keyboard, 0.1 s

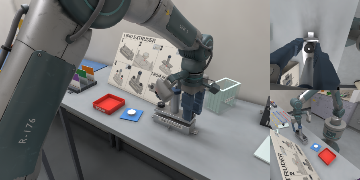R 172 398 531, 1 100 1, -80 1 -60, 36. Camera 473, -2 47 88, 100 4 0

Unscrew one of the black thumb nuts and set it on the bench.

> a2 w3 e12
